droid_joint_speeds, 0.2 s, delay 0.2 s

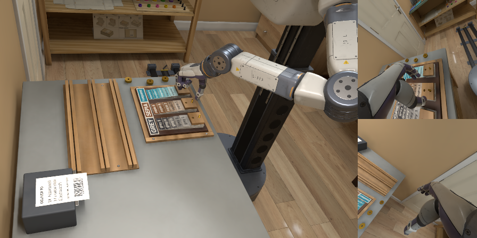R joints 93 41 -79 120 -118 92 -105, 520 -115 358, 0 0 -100, 100 0 0, 96, tips 15 -12 123, 21 106 124, 4 106 125, -13 107 122, -28 104 102. L joints 34 61 -66 122 58 -44 -4, 398 153 79, 0 -1 -100, -49 87 -1, 55, tips 15 -12 125, 24 -82 126, 7 -82 126, -10 -40 63, -21 -39 58. Torso joints 804. Camera 799 936 731, -33 -67 -67, -94 29 17

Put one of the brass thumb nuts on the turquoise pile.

[0.00, 0.00, 0.00, 0.00, 0.00, 0.00, 0.00, 0.00, 0.000, 0.000, 0.000, 0.000, 0.000, 0.000, 0.000, 0.000, 0.000, 0.000, 0.000, 0.000, 0.000, 0.000, 0.000, -0.31, -1.13, 0.06, -0.08, -1.53, -1.38, 1.54, 0.43, 0.000, 0.000, 0.000, 0.000, 0.000, 0.000, 0.000, 0.000, 0.000, 0.000, 0.001, 0.007, -0.001, 0.000, 0.005, 0.000]
